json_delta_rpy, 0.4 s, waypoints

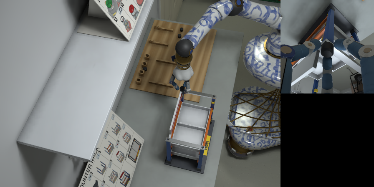R 483 424 278, -2 12 -99, -98 -19 -1, 27, tips 0 -21 147, 19 11 147, -19 11 147. Base. Camera 307 1340 1684, 21 -50 -84, -96 -28 -8

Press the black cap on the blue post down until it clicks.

{"arm": {"position": {"x": 0.2, "y": 0.2, "z": 5.3}, "grip": 0.20, "thumb": {"thumb_x": 0.0, "thumb_y": -1.0, "thumb_z": -0.1}, "index": {"index_x": 0.5, "index_y": 0.4, "index_z": 0.0}, "middle": {"middle_x": -0.3, "middle_y": 0.4, "middle_z": 0.1}}, "base": {"forward": 0.0, "left": 0.2, "turn_left": 0.0}}
